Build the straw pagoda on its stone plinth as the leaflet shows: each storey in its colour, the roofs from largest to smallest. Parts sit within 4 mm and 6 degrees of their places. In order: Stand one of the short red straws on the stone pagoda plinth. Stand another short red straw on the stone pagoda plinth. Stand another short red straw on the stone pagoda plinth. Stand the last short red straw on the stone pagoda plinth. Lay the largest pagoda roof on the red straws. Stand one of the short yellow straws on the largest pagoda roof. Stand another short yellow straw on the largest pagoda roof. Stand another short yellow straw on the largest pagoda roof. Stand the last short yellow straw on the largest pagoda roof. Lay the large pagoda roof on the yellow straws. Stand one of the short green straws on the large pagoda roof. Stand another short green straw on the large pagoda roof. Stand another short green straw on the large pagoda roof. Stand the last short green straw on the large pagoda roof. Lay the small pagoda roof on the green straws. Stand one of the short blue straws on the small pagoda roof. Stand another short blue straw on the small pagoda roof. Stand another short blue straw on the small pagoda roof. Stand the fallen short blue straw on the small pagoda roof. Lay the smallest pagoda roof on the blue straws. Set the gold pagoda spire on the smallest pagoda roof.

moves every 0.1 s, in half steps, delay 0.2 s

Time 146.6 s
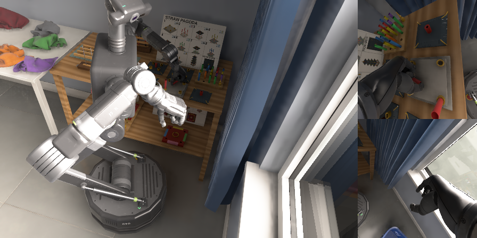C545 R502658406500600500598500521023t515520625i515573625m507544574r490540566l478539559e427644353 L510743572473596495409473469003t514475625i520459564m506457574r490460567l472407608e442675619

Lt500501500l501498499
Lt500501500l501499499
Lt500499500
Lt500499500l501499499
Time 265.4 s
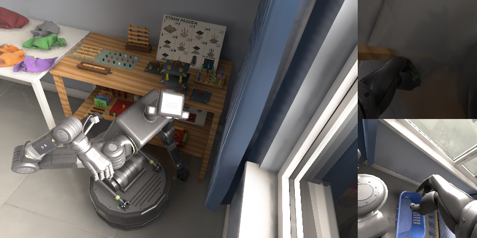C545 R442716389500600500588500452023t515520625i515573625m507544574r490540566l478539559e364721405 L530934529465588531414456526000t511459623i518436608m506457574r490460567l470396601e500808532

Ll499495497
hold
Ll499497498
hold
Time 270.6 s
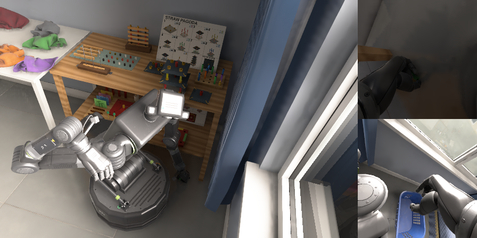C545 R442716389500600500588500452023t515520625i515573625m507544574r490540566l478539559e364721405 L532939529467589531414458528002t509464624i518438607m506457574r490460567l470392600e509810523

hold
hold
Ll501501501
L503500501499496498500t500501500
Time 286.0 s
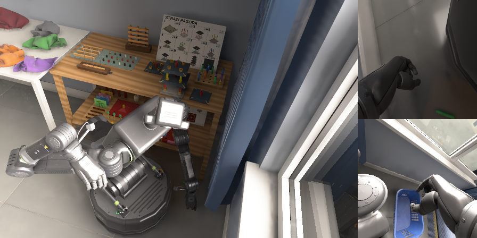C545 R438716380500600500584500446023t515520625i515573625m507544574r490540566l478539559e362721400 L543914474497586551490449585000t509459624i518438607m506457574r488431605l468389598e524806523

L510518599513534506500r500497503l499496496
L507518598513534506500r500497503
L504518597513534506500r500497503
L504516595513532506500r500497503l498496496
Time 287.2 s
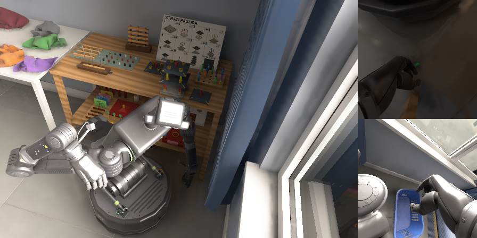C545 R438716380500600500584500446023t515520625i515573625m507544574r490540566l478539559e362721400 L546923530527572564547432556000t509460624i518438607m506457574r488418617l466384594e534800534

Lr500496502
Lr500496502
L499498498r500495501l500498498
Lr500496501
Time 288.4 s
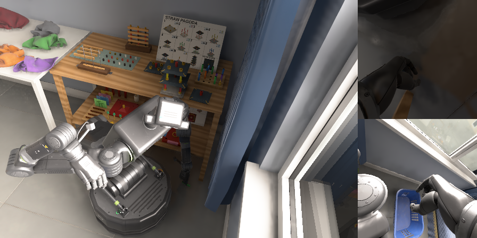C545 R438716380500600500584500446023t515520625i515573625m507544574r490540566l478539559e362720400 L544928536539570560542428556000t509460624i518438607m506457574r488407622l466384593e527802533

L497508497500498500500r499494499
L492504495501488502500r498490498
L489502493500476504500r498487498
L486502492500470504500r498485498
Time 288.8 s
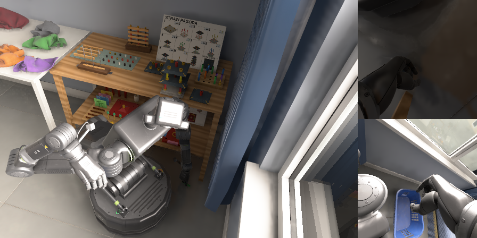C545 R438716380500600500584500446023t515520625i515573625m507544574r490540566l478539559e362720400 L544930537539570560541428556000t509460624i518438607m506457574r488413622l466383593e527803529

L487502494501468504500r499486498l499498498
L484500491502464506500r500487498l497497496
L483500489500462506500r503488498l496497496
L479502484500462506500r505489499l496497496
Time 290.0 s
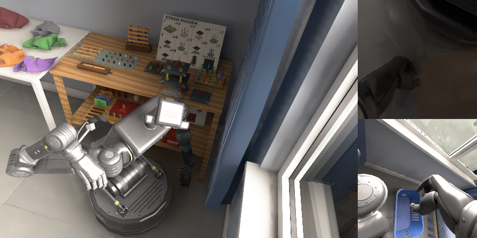C545 R438716380500600500584500446023t515520625i515573625m507544574r490540566l478539559e362721400 L533930530482573566496432574000t509460624i518438607m506457574r491409622l466383593e527804527

L489500470496462506500r494486498l498496496
L491500471495466504500r499485498l499500500
L490500474495468504500r506484498l501503503
L490500474493470505500r506484498
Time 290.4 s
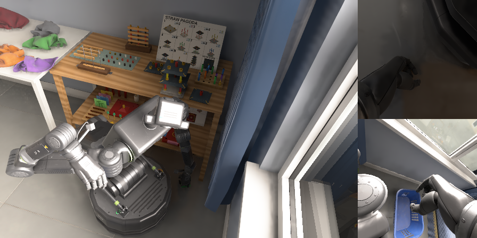C545 R438716380500600500584500446023t515520625i515573625m507544574r490540566l478539559e362721400 L530930525463574557478434571000t509460624i518438607m506457574r482410622l465380589e526805526

L490498478495474504500r506484498l501503503
L492494484r507485497
L495488491498496505500r507485497
L498480494r507487497
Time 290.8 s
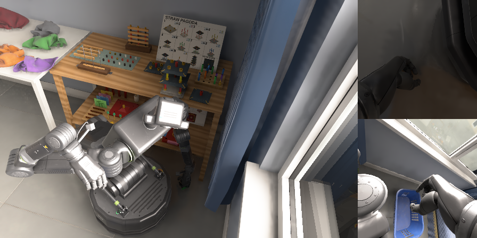C545 R438716380500600500584500446023t515520625i515573625m507544574r490540566l478539559e362720401 L529930521452575545462436567000t509460624i518438607m506457574r485409622l466383592e524805526

L499476498r503495500e505484537
L499482498r497507502
Lr495511502
Lr495510501
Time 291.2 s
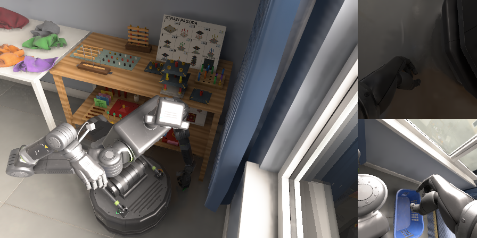C545 R438716380500600500584500446023t515520625i515573625m507544574r490540566l478539559e362721400 L528927519450575544462436567000t509460624i518438607m506457574r493395619l466383593e524803532

hold
Lr499509501
Lr499514500
Lr496509502
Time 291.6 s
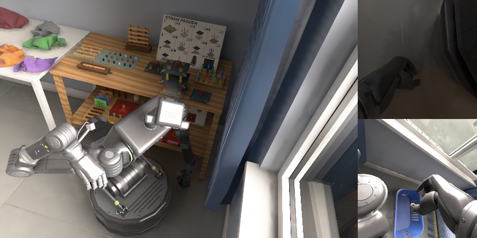C545 R438716380500600500584500446023t515520625i515573625m507544574r490540566l478539559e362721400 L528926519449574544463435567000t509460624i518438607m506457574r488407621l466383593e524802533

Lr498515498
Lr500515498
Lr502514497
Lr502514496
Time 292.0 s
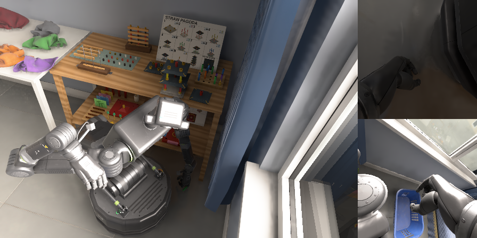C545 R438716380500600500584500446023t515520625i515573625m507544574r490540566l478539559e362721400 L528926519449574544463435567000t509460624i518438607m506457574r485420622l466383593e524802533

Lr502513495
Lr501513494
Lr501512494
Lr501512493
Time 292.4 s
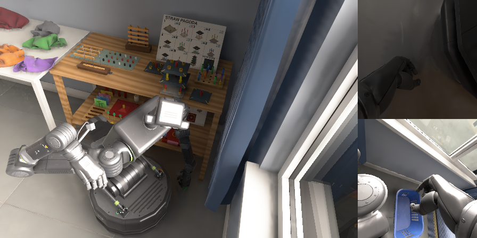C545 R438716380500600500584500446023t515520625i515573625m507544574r490540566l478539559e362721401 L528926519449574544463435567000t509459624i518438607m506457574r487440617l466383593e524802533

Lr502511492
Lr502510492
L500500500499498498500r502510491
L503500497500492496500r502509491
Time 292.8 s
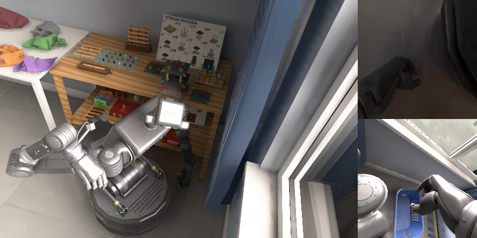C545 R438716380500600500584500446023t515520625i515573625m507544574r490540566l478539559e362721401 L528926519449574544463435567000t509459624i518438607m506457574r488456608l466383593e524802533

L505502492501484491500r501508490
L510504486502478489500r501507490
L510504486503476486500r501507489
L511504485503472484500r500505491
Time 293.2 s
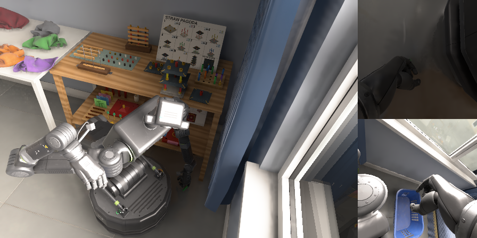C545 R438716380500600500584500446023t515520625i515573625m507544574r490540566l478539559e362721401 L529926518449576541457437564000t509459624i518438607m506457574r491467597l466383593e523802533

L511506483503470484500r500502493
L512506481503468484500r500500495
L510506481504468481500r500499495
L512508481504468481500r500499496
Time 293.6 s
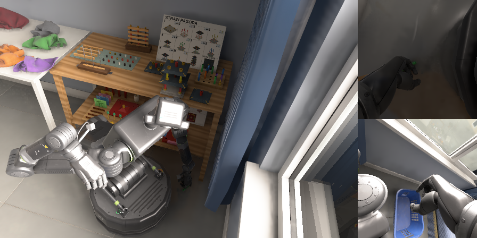C545 R438716380500600500584500446023t515520625i515573625m507544574r490540566l478539559e362721400 L531928515450581532439441552000t509459624i518438607m506457574r491474584l466383593e519803533

L510508481502468482500r500499496
L511508483502470482500r500499496
L510508486504470483500r500499496
L510508486504472483500r500498496
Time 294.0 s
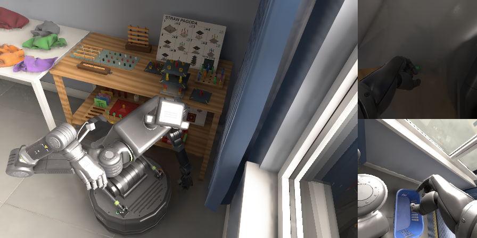C545 R438716380500600500584500446023t515520625i515573625m507544574r490540566l478539559e362721400 L534930510454586523421449535000t509460624i518438607m506457574r491473579l466383593e511805529

L508508486503476486500r500498496
L506506487502480489500r500498496
L505504492501484491500r499498496
Lr499498496
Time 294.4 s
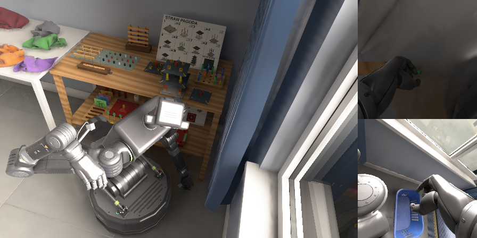C545 R438716380500600500584500446023t515520625i515573625m507544574r490540566l478539559e362721400 L536931507460590516411458516000t509460624i518438607m506457574r491471573l466383593e503808520

L501500497501498497500r499498496
hold
Lr500499499
hold
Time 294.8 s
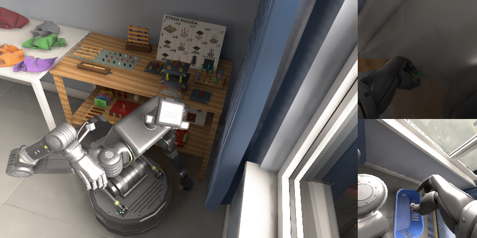C545 R438716380500600500584500446023t515520625i515573625m507544574r490540566l478539559e362721400 L536932506463592514408461509000t509460624i518438607m506457574r490468568l466383593e501808516

L500500500500498500500
L502500499497490499500
L504500499495480498500
L506500498495474498500
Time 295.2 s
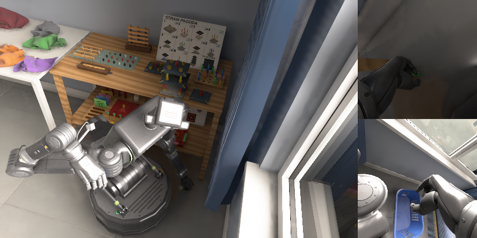C545 R438716380500600500584500446023t515520625i515573625m507544574r490540566l478539559e362721401 L536932506463592513408462508000t509460624i518438607m506457574r490467567l466383593e501808515

L505502496495470498500
L504504494494470496500
L502506495494470496500
L505506496495474498500
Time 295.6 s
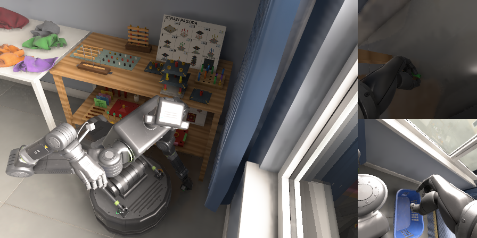C545 R438716380500600500584500446023t515520625i515573625m507544574r490540566l478539559e362721401 L537933504463593503407463492000t509460624i518438607m506457574r490467567l466383593e500809513

L504506499497480499500
L504506500499488498500
L502508499499494498500
L500510500
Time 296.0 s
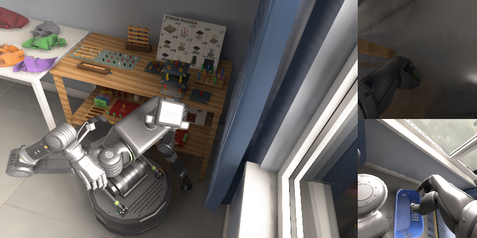C545 R438716380500600500584500446023t515520625i515573625m507544574r490540566l478539559e362721400 L538934504465594494409465477000t509460624i518438607m506457574r490467567l466383593e501809508

L502510499
L501510502
L501510502500500500500
L500508500
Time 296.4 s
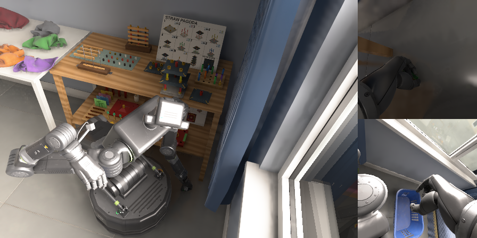C545 R438716380500600500584500446023t515520625i515573625m507544574r490540566l478539559e362721400 L539936503466594493409465476000t509460624i518438607m506457574r490467567l466383593e505810505

L499506498
L497504499
L499502498
Lt499499499
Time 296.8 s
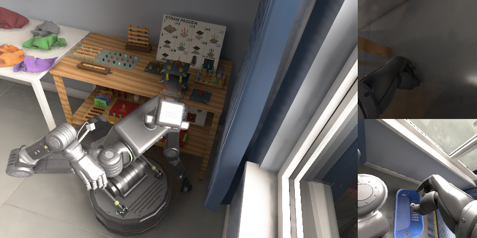C545 R438716380500600500584500446023t515520625i515573625m507544574r490540566l478539559e362721400 L539938503466594493409466476000t509460624i518438607m506457574r490467567l466383593e509810502

Lt497501499
Lt496503499
Lt495503498
L499500503500498500500t497504500
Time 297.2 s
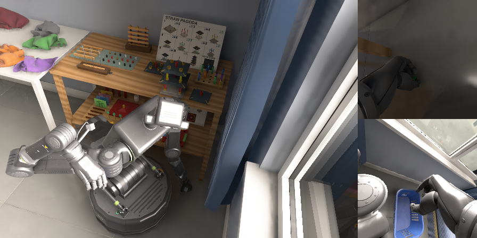C545 R438716380500600500584500446023t515520625i515573625m507544574r490540566l478539559e362721400 L539938503466594493409465476000t507461623i518438607m506457574r490467567l466383593e511810501

L504498505498494501500t499502500
L506498504498492501500
hold
L502500499498498501500
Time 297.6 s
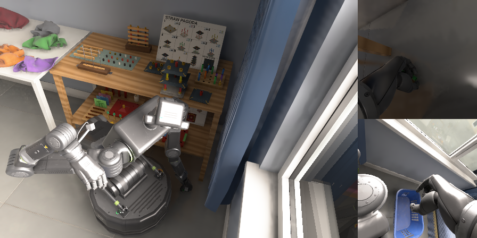C545 R438716380500600500584500446023t515520625i515573625m507544574r490540566l478539559e362721400 L539938504466594491410465474002t504464623i518438607m506457574r490467567l466383593e511810502

hold
hold
hold
L511498500500494496500
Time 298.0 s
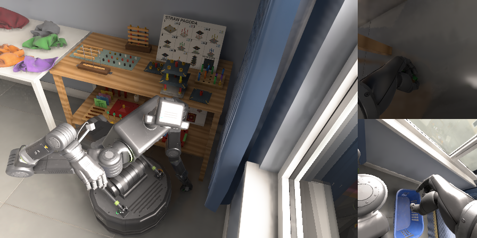C545 R438716380500600500584500446023t515520625i515573625m507544574r490540566l478539559e362721400 L539938504466593490411464473002t503464623i518438607m506457574r490467567l466383593e512810502

L509498496502488493500
hold
hold
Le512498493
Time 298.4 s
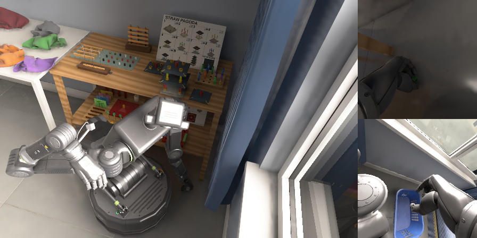C545 R438716380500600500584500446023t515520625i515573625m507544574r490540566l478539559e362721401 L541938503469594489411467468002t503464623i518438607m506457574r490467567l466383593e512810500

L499502498
hold
hold
hold
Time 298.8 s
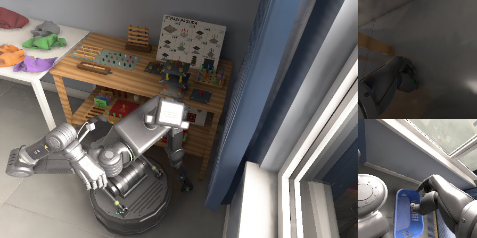C545 R438716380500600500584500446023t515520625i515573625m507544574r490540566l478539559e362720401 L541939503469595489411467468002t503464623i518438607m506457574r490467567l466383593e514810498

Ll502503503
Ll503502501
Ll503502502
Ll502504503
Ll502505503
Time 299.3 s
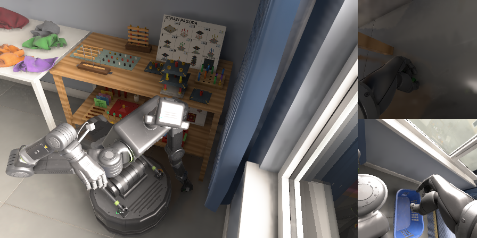C545 R438716380500600500584500446023t515520625i515573625m507544574r490540566l478539559e362721400 L541939503469595489411467468002t503465623i518438607m506457574r490467567l467385595e514810497

Ll501503502
Ll501502502
Ll500502502
hold
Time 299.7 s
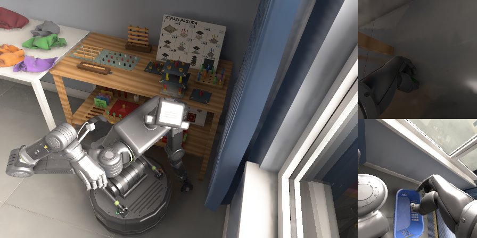C545 R438716380500600500584500446023t515520625i515573625m507544574r490540566l478539559e362721400 L541939503469595489411467468002t504465623i518438607m506457574r490467567l470391599e514810497

Ll501502502
Ll501503502
hold
hold
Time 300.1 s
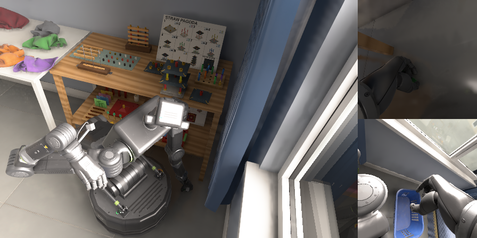C545 R438716380500600500584500446023t515520625i515573625m507544574r490540566l478539559e362721400 L541939503469595489411467468002t504465623i518438607m506457574r490467567l471393600e514810497

hold
Lt500501500l501501501
hold
Lt500502500l501502501
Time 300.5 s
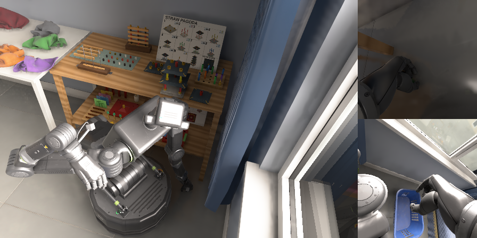C545 R438716380500600500584500446023t515520625i515573625m507544574r490540566l478539559e362721400 L541939503469595489411467468002t504465623i518438607m506457574r490467567l471395602e514810497

hold
hold
L504496511502500499500e485500512
L504492509e467500521
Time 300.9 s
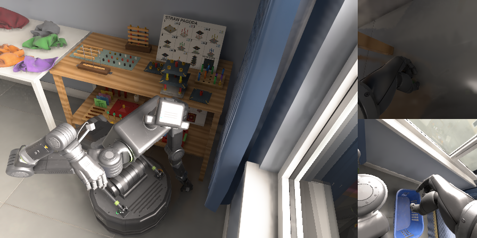C545 R438716380500600500584500446023t515520625i515573625m507544574r490540566l478539559e362721400 L541939503469595489411468468004t504466623i518438607m506457574r490467567l472396602e514810497

L503488503e458500531
L500482496e454496537
L495480493e455494540
L492480495
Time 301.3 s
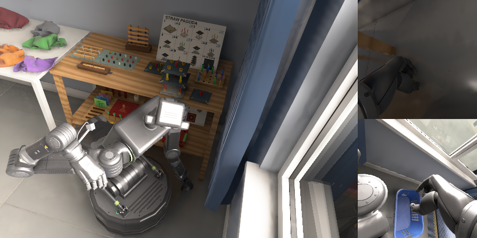C545 R438716380500600500584500446023t515520625i515573625m507544574r490540566l478539559e362721400 L541937505470595490411468467004t504467623i518438607m506457574r490467567l473397603e508811501

L490486502498500501500
L489490506
L492494507
hold
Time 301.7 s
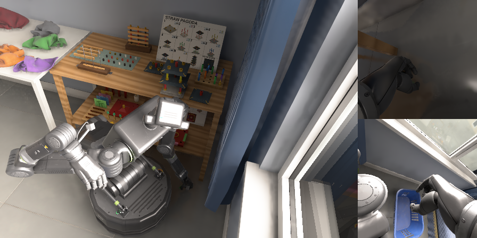C545 R438716380500600500584500446023t515520625i515573625m507544574r490540566l478539559e362721400 L540934504469595490411468467004t504467623i518438607m506457574r490467567l473397603e500809508

hold
hold
Ll499498499
Ll497496498
Ll497497498
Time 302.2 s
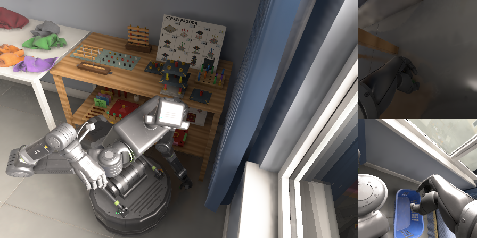C545 R438716380500600500584500446023t515520625i515573625m507544574r490540566l478539559e362721400 L539933505469595490411468467004t504467623i518438607m506457574r490467567l473397603e499809509

Ll497498499
Ll498498499
Ll498497498
Ll499498498
Ll500498498
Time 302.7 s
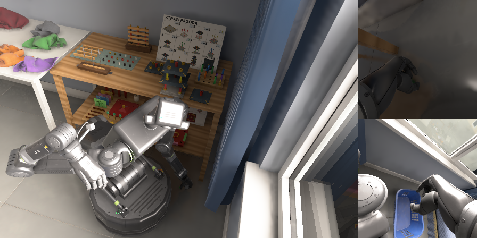C545 R438716380500600500584500446023t515520625i515573625m507544574r490540566l478539559e362721400 L539933505469595490411468467004t504467623i518438607m506457574r490467567l468392600e499809509

hold
Ll500498498
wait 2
L502500510l499498499
L503502518
L503504525
L503506525502500499500l499498498
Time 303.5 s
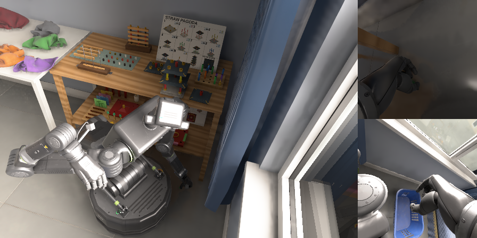C545 R438716380500600500584500446023t515520625i515573625m507544574r490540566l478539559e362721400 L539933506469595490411468467004t504467623i518438607m506457574r490467567l469393600e499809509

L503506525l499498498
L501506521
Ll499498498
hold
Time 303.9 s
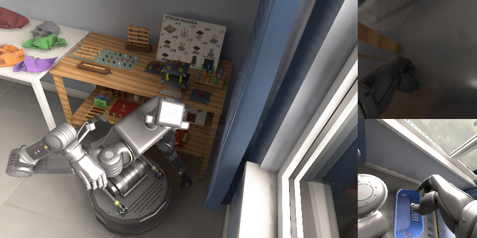C545 R438716380500600500584500446023t515520625i515573625m507544574r490540566l478539559e362721400 L539934511470595491411468467004t504467623i518438607m506457574r490467567l469392600e502809511

hold
L497500497503496501500l499496497
L493500494503494501500
L490498491501492502500l499496497e491500493
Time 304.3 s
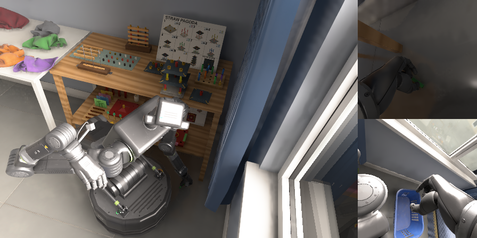C545 R438716380500600500584500446023t515520625i515573625m507544574r490540566l478539559e362721400 L540935512470595491411468467004t504467623i518438607m506457574r490467567l469393601e503809511

L486498490501490504500l499496497e490500495
L483500489503488503500l499496497e492500490
L486502486503490503500l499496497e495502487
L489504489501492502500l499496496e500502489
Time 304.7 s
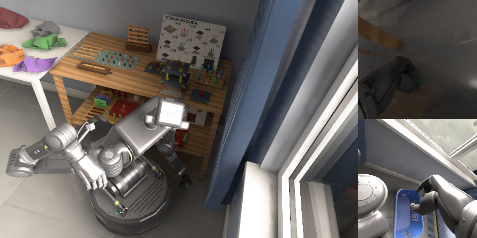C545 R438716380500600500584500446023t515520625i515573625m507544574r490540566l478539559e362721401 L537935510468594490414467461004t504467623i518438607m506457574r490467567l468389598e501809509

L495506493l499496496e506502493
L497506497500498500500l499496496e512502498
L500506500e515502499
L500506500l498496496e518502497
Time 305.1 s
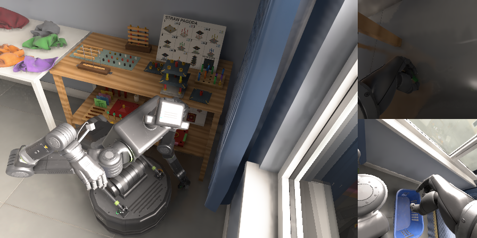C545 R438716380500600500584500446023t515520625i515573625m507544574r490540566l478539559e362721400 L535936508468594489416467456004t504467623i518438607m506457574r490467567l467386596e501810507

L500508500e522502496
L501508502e523502493
L501508502e521502494
L500506500
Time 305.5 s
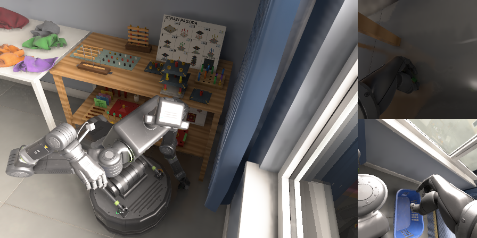C545 R438716380500600500584500446023t515520625i515573625m507544574r490540566l478539559e362721401 L535937508468594490417467456004t504467623i518438607m506457574r490467567l466385594e505810507

L500506500
L500504500
hold
L498502501
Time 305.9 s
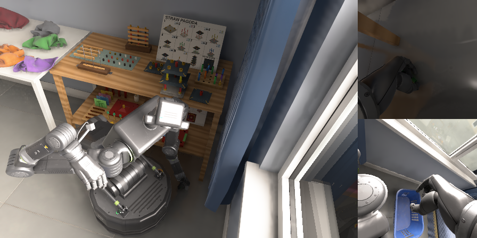C545 R438716380500600500584500446023t515520625i515573625m507544574r490540566l478539559e362721400 L535939508468594489417467456004t504467623i518438607m506457574r490467567l466385594e509810505

hold
hold
hold
Ll504507505
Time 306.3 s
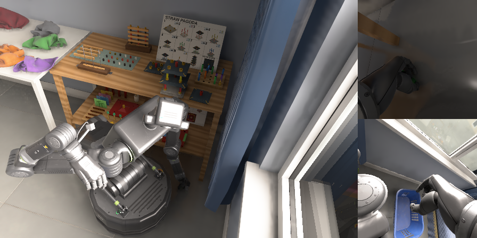C545 R438716380500600500584500446023t515520625i515573625m507544574r490540566l478539559e362721401 L535939508468594490417467456005t503467623i518438607m506457574r490467567l466385594e511810505

Ll505508506
Ll504509506
Ll502507504
Ll502509505
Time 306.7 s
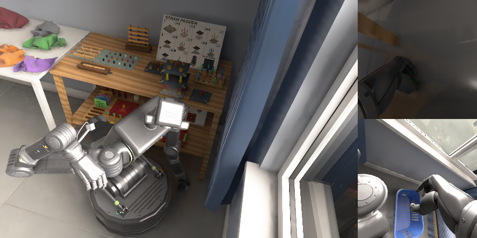C545 R438716380500600500584500446023t515520625i515573625m507544574r490540566l478539559e362721400 L535939508468594490417467456005t503467623i518438607m506457574r490467567l471393601e511810505

Ll503509504
hold
hold
Ll502503502
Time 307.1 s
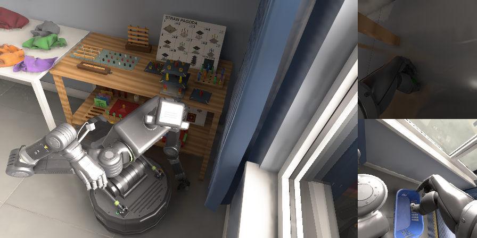C545 R438716380500600500584500446023t515520625i515573625m507544574r490540566l478539559e362721400 L535939508468594490417467456008t505470624i518438607m506457574r490467567l472400604e511810505

Ll502505502
hold
hold
L500498500l500501501
hold
